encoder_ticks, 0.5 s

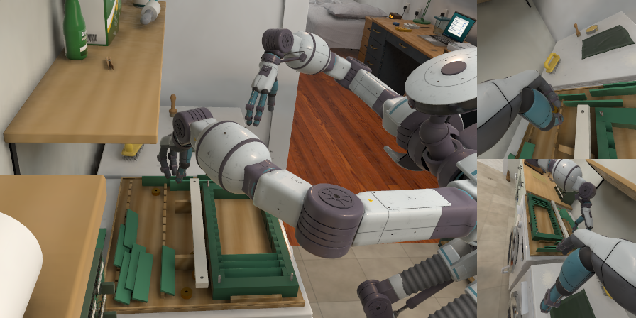R joints 116 88 -54 118 116 -78 -22, 561 -397 194, 0 0 -100, 58 82 0, 119, tips 21 -14 152, 34 130 154, 9 130 155. L joints 133 19 -89 78 96 -54 1, 855 -154 102, 1 -5 -100, -51 86 -5, 16, tips 21 -40 153, 29 -76 155, 6 -76 154. Torso joints 274. Base. Camera 873 1059 825, -14 -87 -48, -99 12 7
3365,3050,1429,3388,3363,1164,1801,119,21,-14,152,34,130,154,9,130,155,3559,2260,1034,2940,3138,1428,2056,16,21,-40,153,29,-76,155,6,-76,154,274,0,0,2048

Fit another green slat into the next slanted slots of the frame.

3364,3051,1429,3388,3364,1165,1800,119,21,-14,152,34,130,154,9,130,155,3499,2147,1132,2739,3269,1325,1679,16,21,-39,153,29,-76,155,6,-76,154,274,0,0,2048
